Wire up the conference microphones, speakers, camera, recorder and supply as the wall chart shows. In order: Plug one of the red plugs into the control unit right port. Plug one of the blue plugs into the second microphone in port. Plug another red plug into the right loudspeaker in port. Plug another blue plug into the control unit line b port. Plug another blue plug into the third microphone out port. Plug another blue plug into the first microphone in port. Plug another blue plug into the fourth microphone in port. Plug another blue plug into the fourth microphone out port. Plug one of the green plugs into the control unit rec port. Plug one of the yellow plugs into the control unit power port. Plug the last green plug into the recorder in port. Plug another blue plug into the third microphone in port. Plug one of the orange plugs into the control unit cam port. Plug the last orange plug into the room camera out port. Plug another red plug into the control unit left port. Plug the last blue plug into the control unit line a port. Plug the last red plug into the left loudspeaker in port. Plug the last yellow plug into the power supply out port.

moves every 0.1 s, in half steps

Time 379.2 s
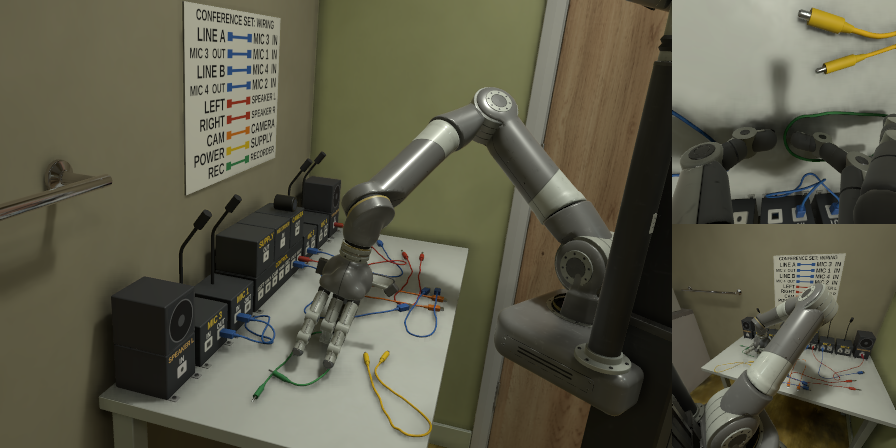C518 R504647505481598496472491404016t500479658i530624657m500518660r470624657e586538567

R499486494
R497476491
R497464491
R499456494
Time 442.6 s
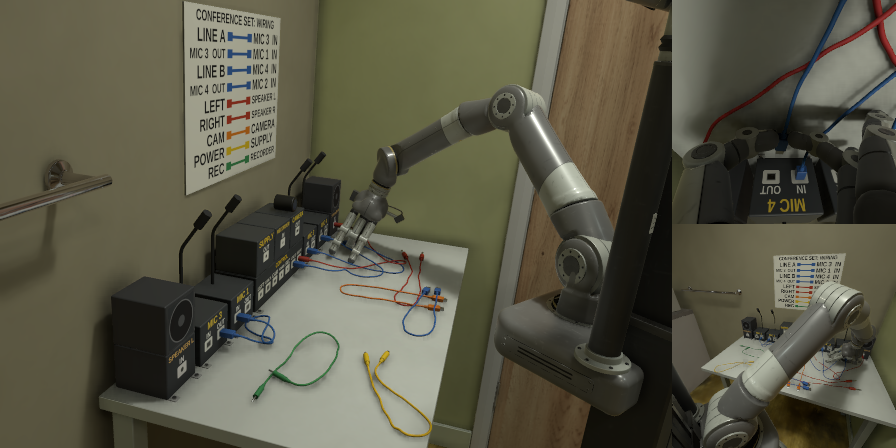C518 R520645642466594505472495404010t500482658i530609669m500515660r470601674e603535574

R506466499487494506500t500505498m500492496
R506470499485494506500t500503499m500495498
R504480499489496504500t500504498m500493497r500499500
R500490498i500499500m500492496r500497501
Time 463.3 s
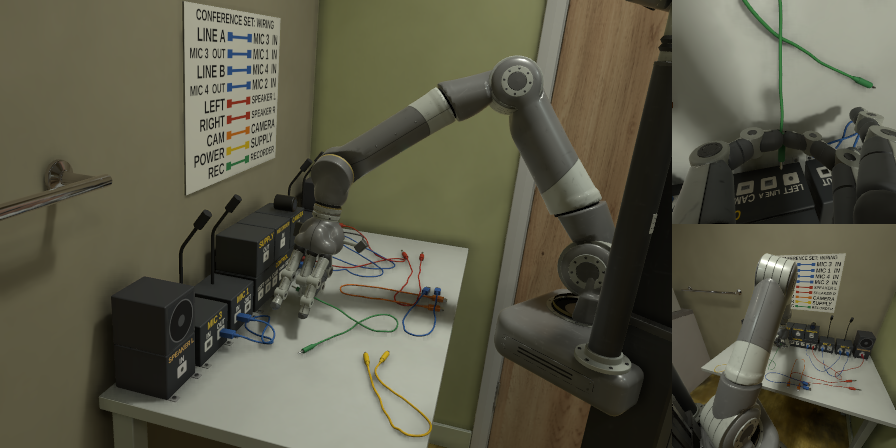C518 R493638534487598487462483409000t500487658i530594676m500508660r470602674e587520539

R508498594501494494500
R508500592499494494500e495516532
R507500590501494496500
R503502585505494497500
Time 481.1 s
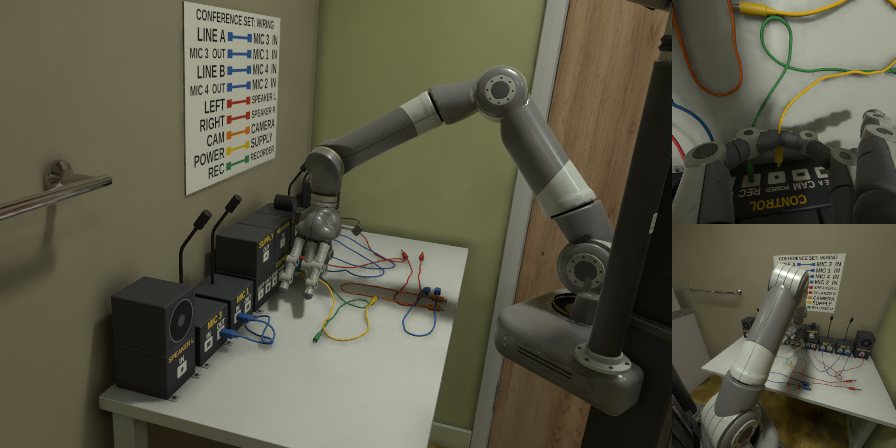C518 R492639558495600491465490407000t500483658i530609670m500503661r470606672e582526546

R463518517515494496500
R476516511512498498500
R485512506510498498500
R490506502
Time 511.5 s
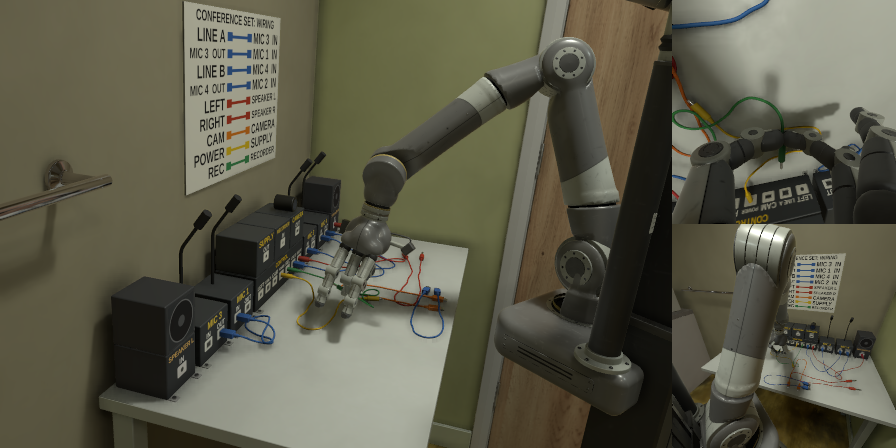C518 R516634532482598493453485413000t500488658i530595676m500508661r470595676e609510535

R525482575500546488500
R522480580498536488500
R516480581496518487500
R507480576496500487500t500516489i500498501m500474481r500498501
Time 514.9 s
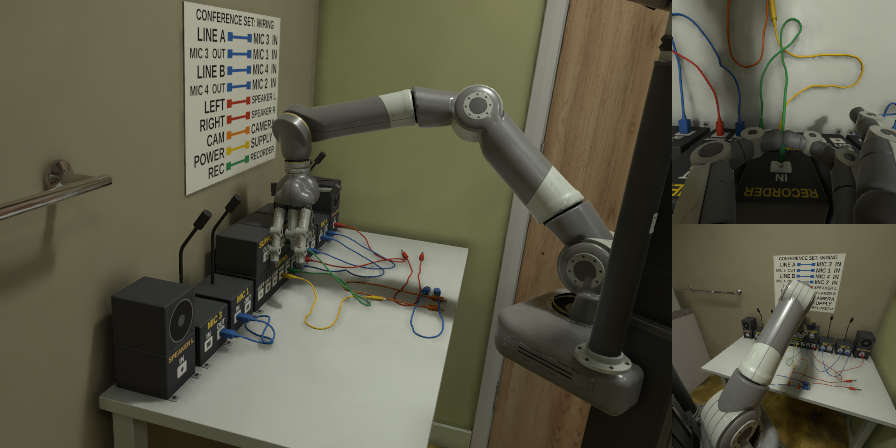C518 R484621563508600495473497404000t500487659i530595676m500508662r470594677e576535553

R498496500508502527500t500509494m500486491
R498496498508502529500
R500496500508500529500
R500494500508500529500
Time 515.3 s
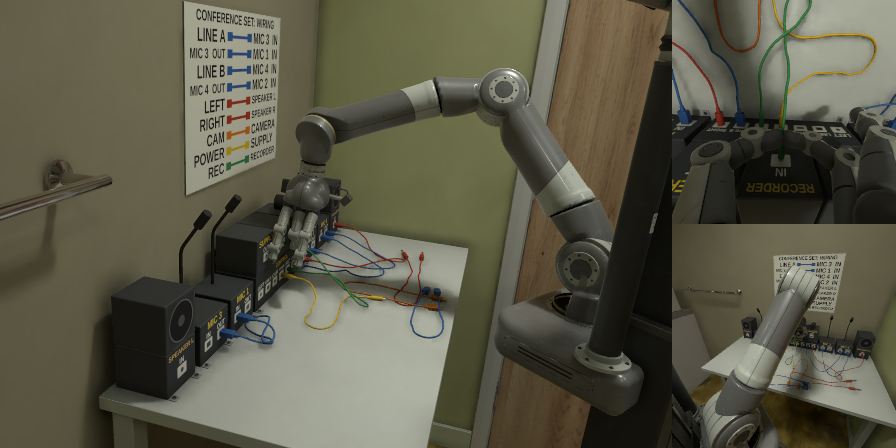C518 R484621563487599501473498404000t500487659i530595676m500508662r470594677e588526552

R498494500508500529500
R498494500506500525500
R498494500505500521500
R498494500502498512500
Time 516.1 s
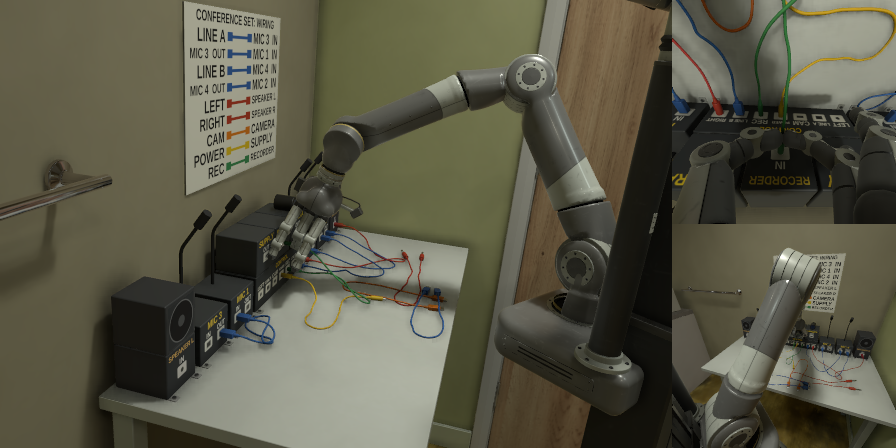C518 R484621563467594506473497404000t500486660i530595676m500508662r470594677e598519549

hold
hold
hold
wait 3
R496496501502498500500t500512492i500502499m500482488r500503499
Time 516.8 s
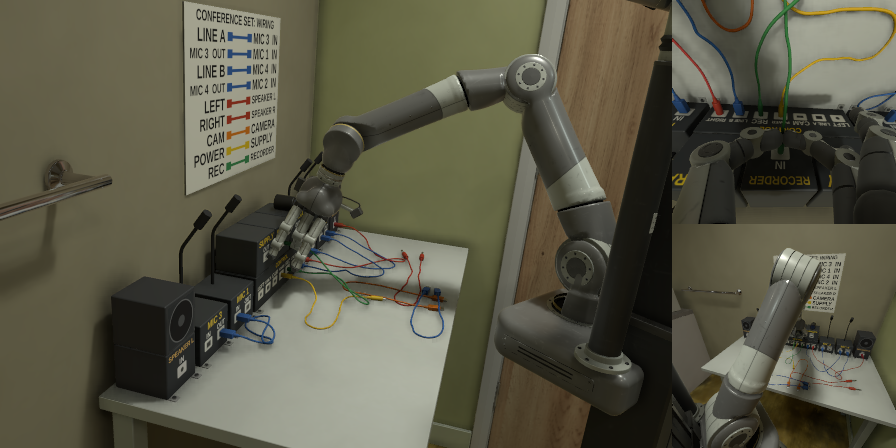C518 R484621563467594506473497404000t500486660i530595676m500508662r470594677e598519549

R494498501502496500500t500518488i500504498m500474481r500505497
R489498504500494502500t500522484i500503499m500468474r500503498
R481496505500492502500i500501500m500468473r500500499
R477496507t500522483i500498501r500498501
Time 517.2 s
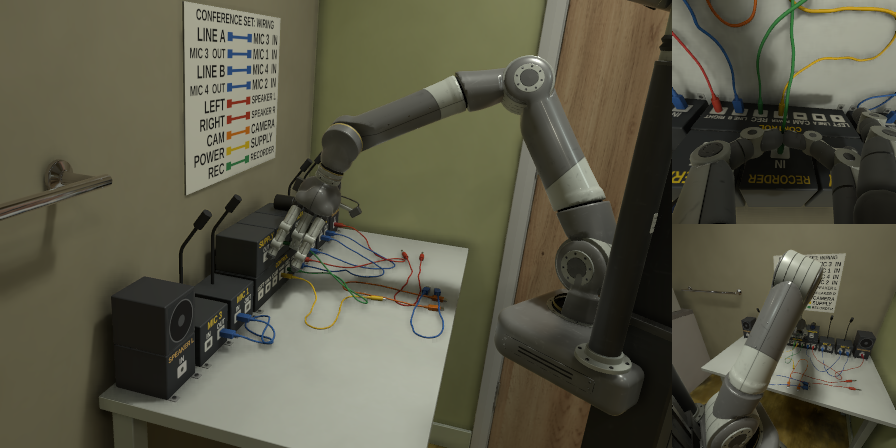C518 R483621563467594505477497403000t500487660i530598675m500508662r470597675e597520551

R473494508502496502500m500467473
R468494509
R466494509
hold
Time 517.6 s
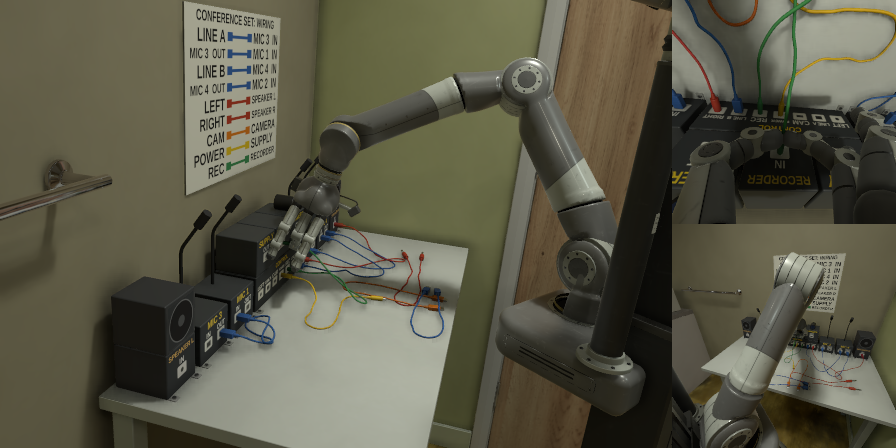C518 R482621564468595504477497403000t500487659i530595676m500508661r470595676e596521552

R466492509
hold
hold
Rt500519486i500502499m500470477r500502499
R469494507t500510492i500514493m500485488r500514493
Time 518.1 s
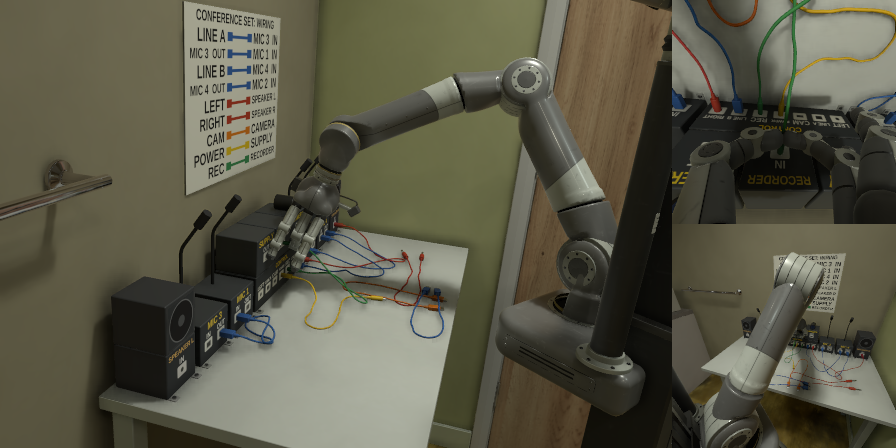C518 R482621564468595504477497403000t500487659i530596676m500508661r470595676e596521552

R473494506501498504500t500498498i500521487m500503497r500521488
R479496505502498502500t500493500i500525483m500510499r500517490
R485494504502498502500t500493500i500516489m500511500r500516489
R498496500500500500500t500493500i500510492m500511501r500512490
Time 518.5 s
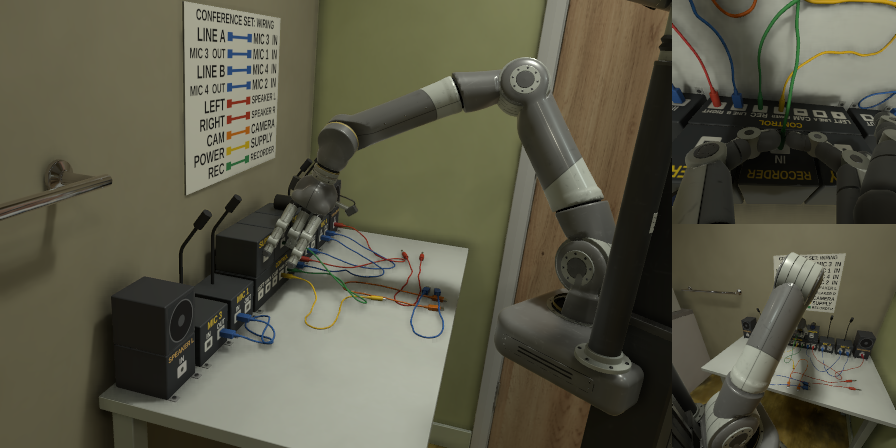C518 R480620564467594505478497403009t500482658i530620661m500515660r470614665e596521552

R512500498498502498500t500497499i500505496m500504500r500511491
R515494496m500500501
R511486496t500501500m500498500
R513478496
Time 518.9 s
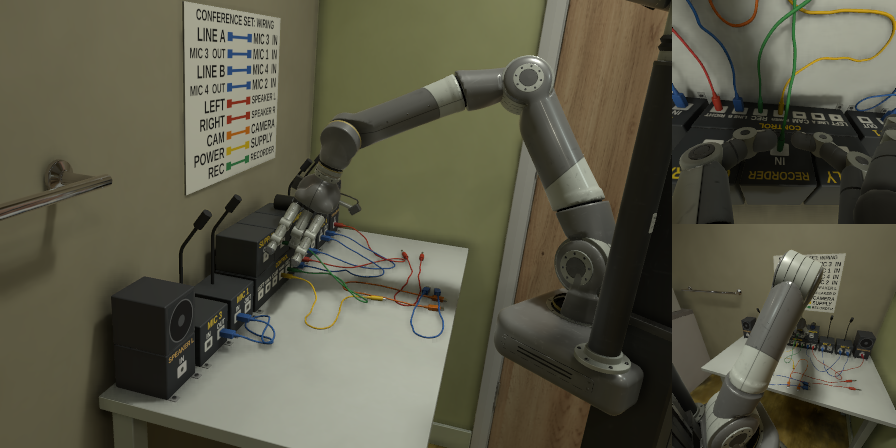C518 R483619563467594504477497403016t500479657i530625657m500519660r470625657e598520550

R517472492
R526468488498500498500
R540472478499502496500
R551482469499502494500
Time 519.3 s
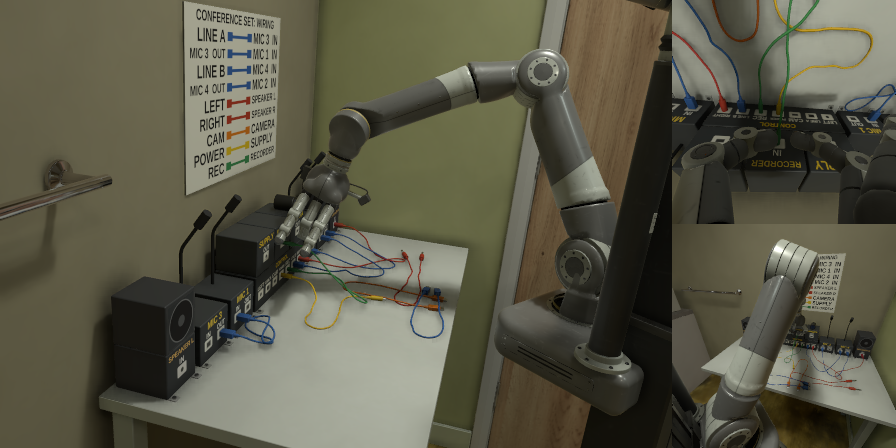C518 R489613560469595504476496403015t500480658i530625657m500518660r470625656e604515546

R563494457499500492500
R574504450499502490500
R581514443498502490500
R584520440498502490500
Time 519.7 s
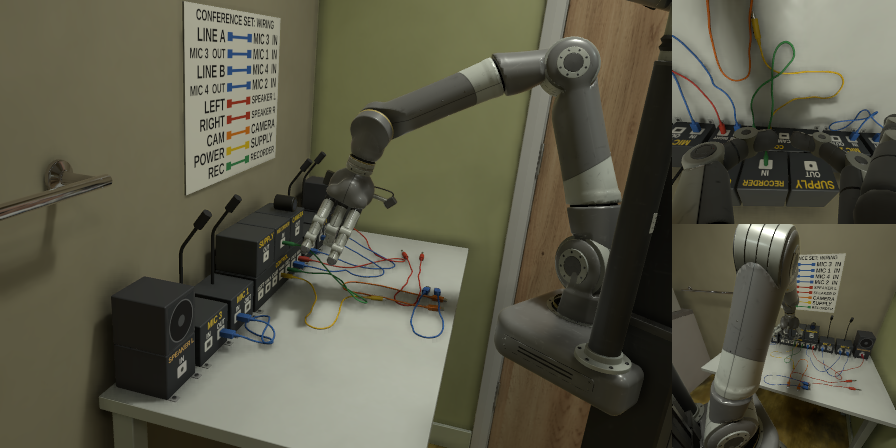C518 R505613549475597504475497403015t500480658i530625657m500518660r470625656e613509534

R584522440498502488500
R584524438496502487500
R586524440496502487500
R586522438498502488500
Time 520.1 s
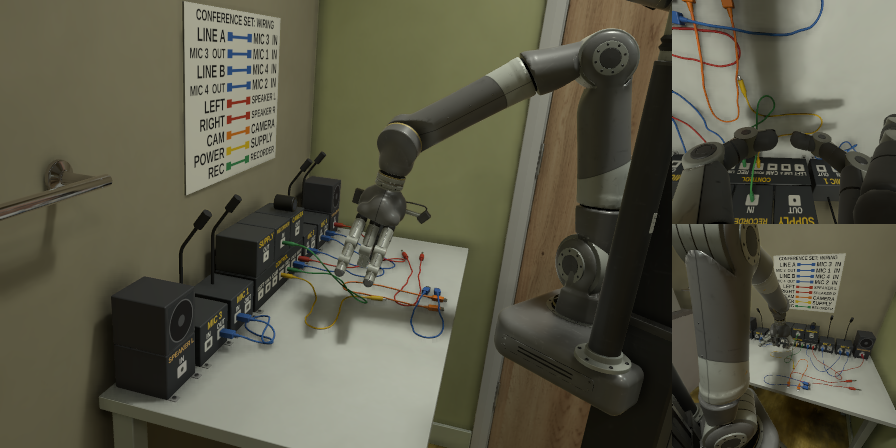C518 R524619536482598502473497404015t500480658i530625657m500518660r470625656e622504516

R586522436498502488500
R584524438496502487500e533504402
R579526443496502487500e532508418
R572526448496502489500e534506450
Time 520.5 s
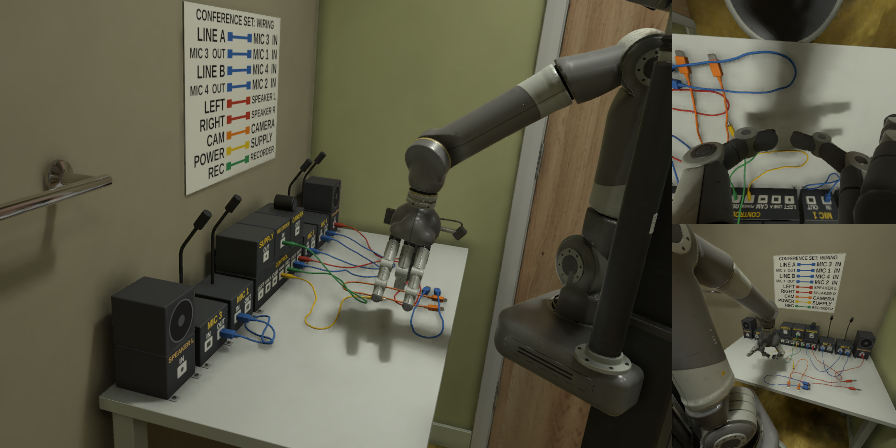C518 R543624522491600501471498404015t500480658i530625657m500518660r470625656e629505494

R559526456497500491500e530502486
R545526466497500493500e520500501
R530524478
R516518488499500496500
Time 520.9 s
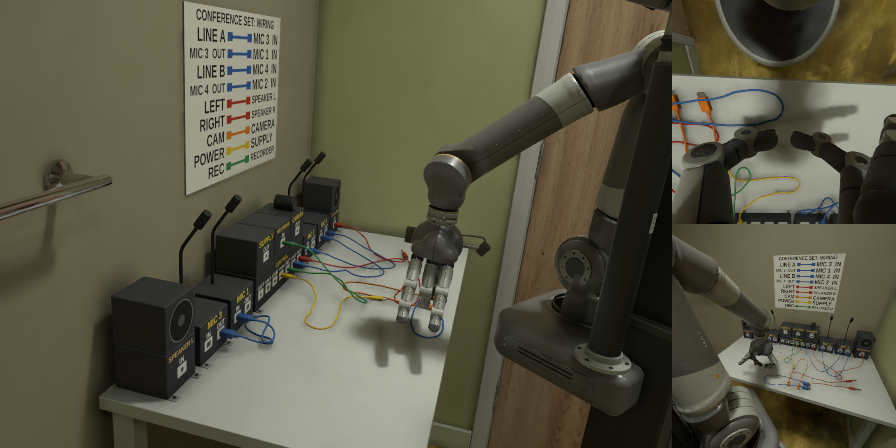C518 R553630514495600500471498404015t500480658i530625657m500518660r470625656e635505491

R507512495
R502508498
hold
hold
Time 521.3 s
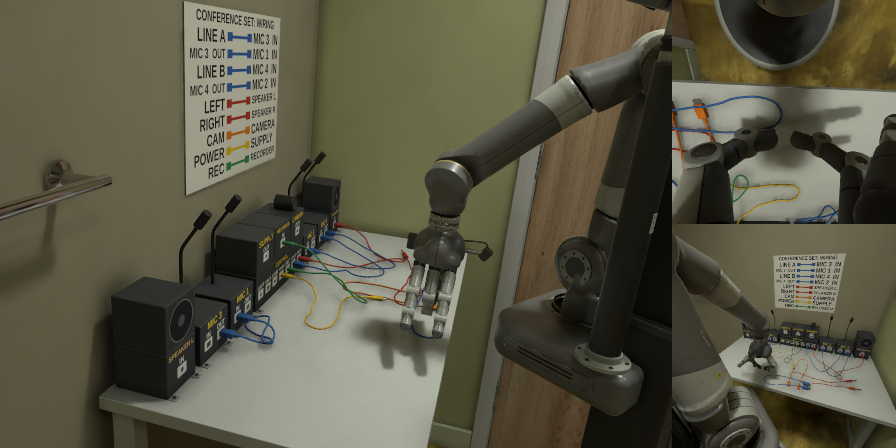C518 R554632513496600499471498404015t500480658i530625657m500518660r470625656e634505492

hold
R500502502
R500506502500502500500
R500518500500504500500
R500528500500506500500
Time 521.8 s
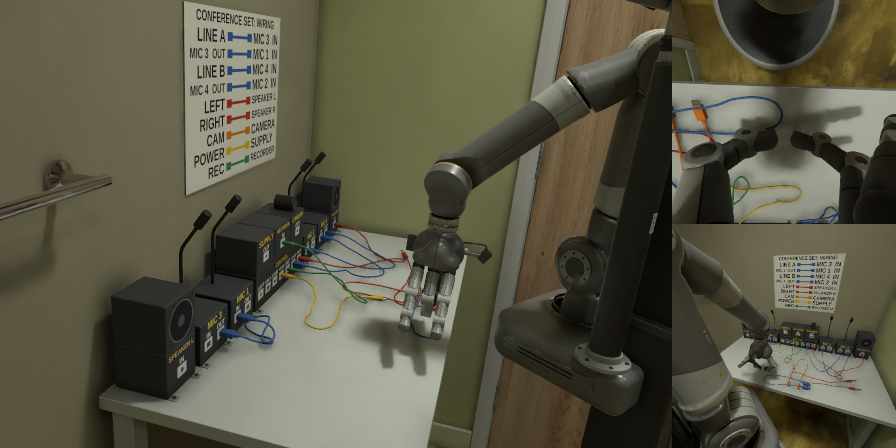C518 R554634513496600499469498405015t500480658i530625657m500518660r470625656e632504494

R500538502500508500500
R499544504500506500500
R500542502500504502500
R500536500
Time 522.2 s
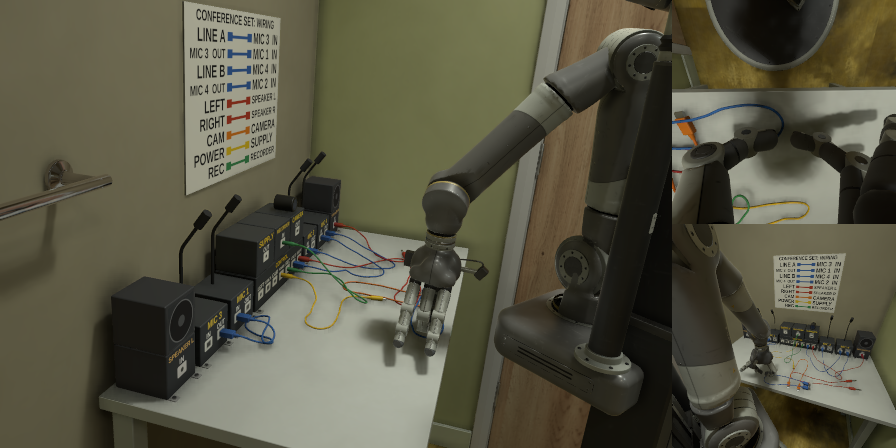C518 R554643514496600499465498406015t500480658i530625657m500518660r470625656e625504505

R500530500
R498524500500502500500
R500518498
R500512500
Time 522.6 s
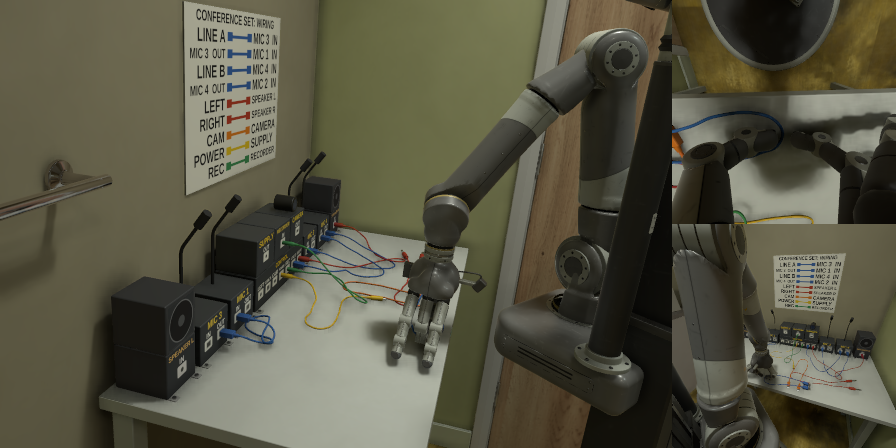C518 R554649514496600499464498407015t500480658i530625657m500518660r470625656e620504514

R500506500
R500504500
hold
hold
Rt500503501m500496501
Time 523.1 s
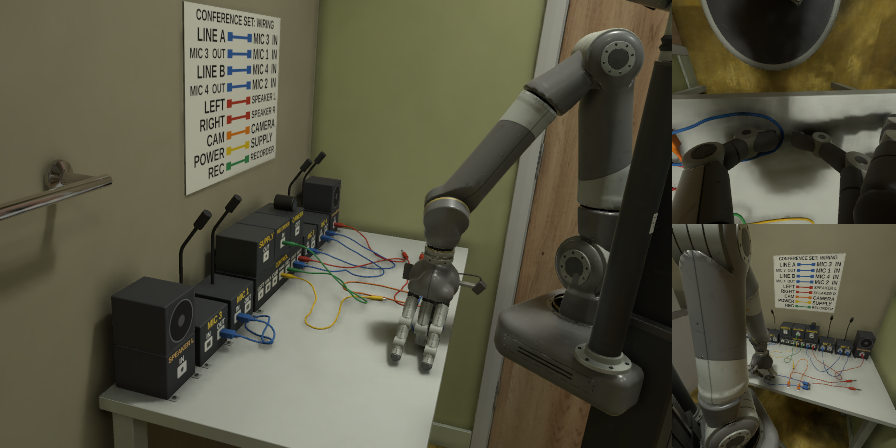C518 R554649514496600500464498407014t500481657i530625657m500518660r470625656e620504516

hold
Rm500496501
Rt500503500m500495500
Rt500503500m500495500
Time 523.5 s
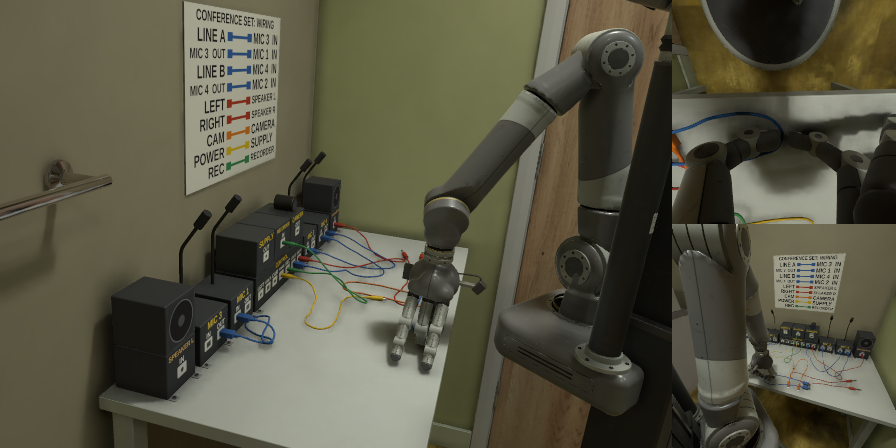C518 R554649514496600500464498407006t500484657i530625657m500513660r470625656e620504516

Rm500495500
Rt500503501m500496501
Rt500503501m500497501
Rt500503501
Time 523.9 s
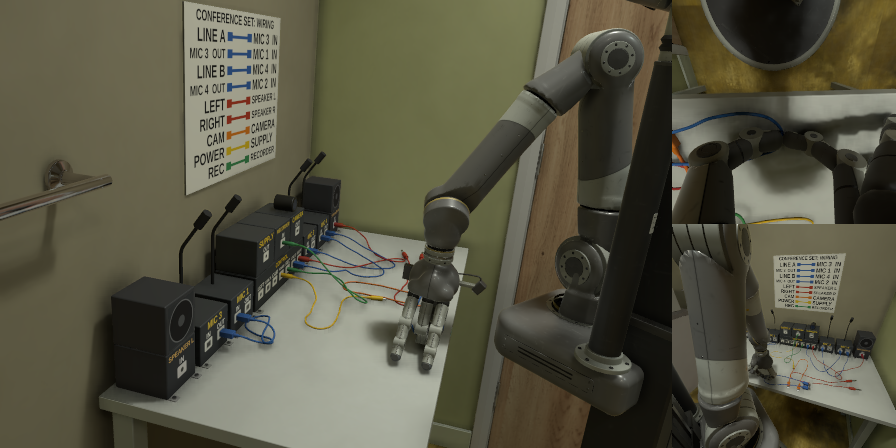C518 R554649514496600500464498407000t500487657i530625657m500508660r470625656e620504516

Rt500504501m500498501
Rm500495500
Rt500504500
Rt500502498i500499501m500495497r500499501
Rt500508495i500495504m500486491r500494505
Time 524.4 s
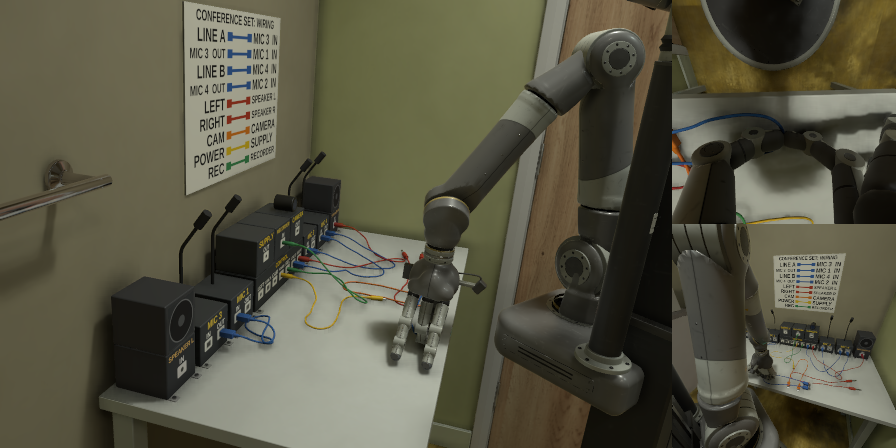C518 R554649514496600500464498407000t500488658i530625657m500508661r470625656e620504515

Rt500513491i500493506m500479485r500493506
Rt500514491i500493506m500477484r500493506
Ri500492506r500492506
Ri500492506r500492506
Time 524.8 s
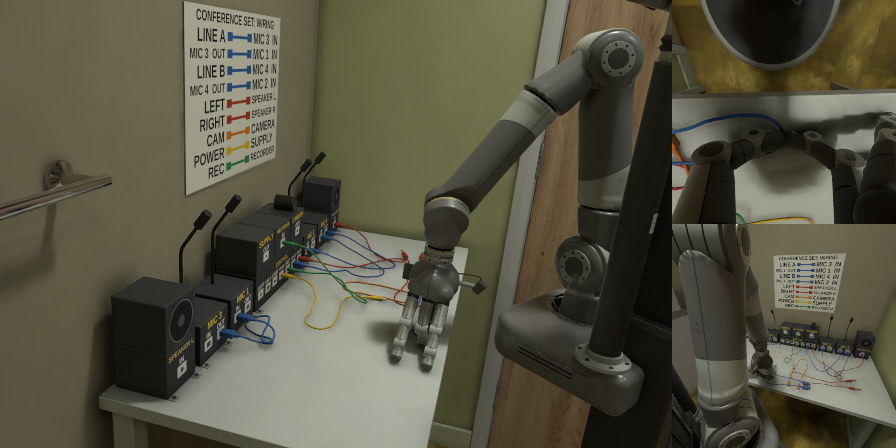C518 R554649514496600499464498407000t500489657i530619662m500507660r470617663e620504516

Ri500492506r500492506
Ri500492506r500492505
Rr500492505
Ri500492506r500492505
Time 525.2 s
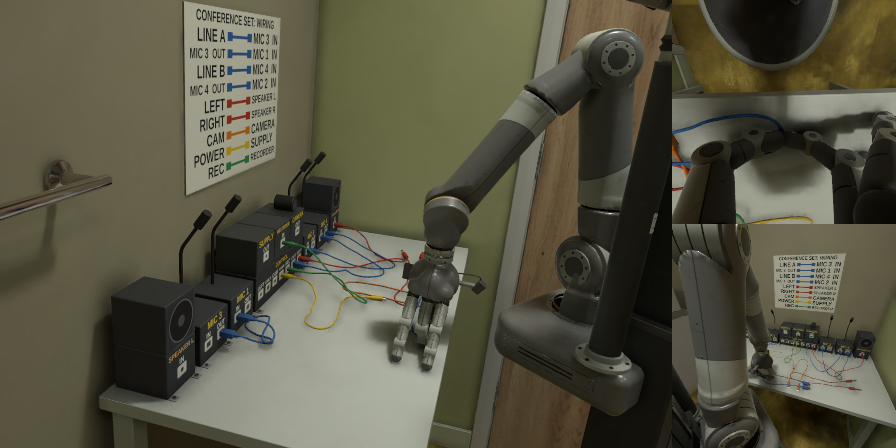C518 R554649513496600498464497407000t500489657i530616664m500507660r470613666e620504516

Rr500492505
R504502503i500492506r500492505
R504500503
R504496503504500499500r500492505
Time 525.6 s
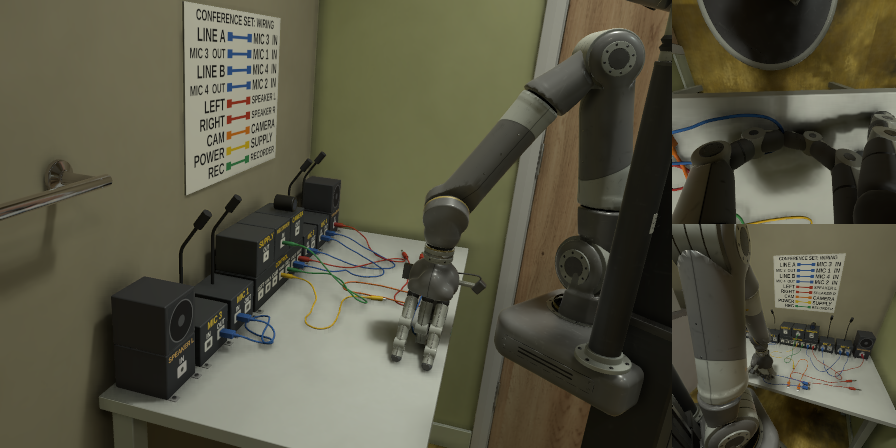C518 R554649513495600498464496407000t500489658i530615665m500507660r470612667e620504515

R504492503t500514491r500492505
R504486503500500500500r500492505
R504484503494500501500r500492505
R504482501487500504500r500492504
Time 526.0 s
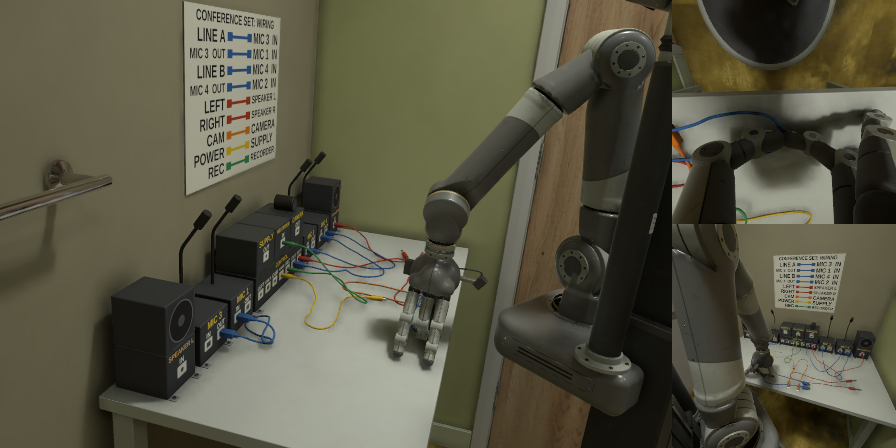C518 R554647514495600496464494407000t500489658i530609670m500507660r470603672e623504510

R502484500485500506500
R500490500489500504500r500495502
R498496502493498503500r500496502
hold
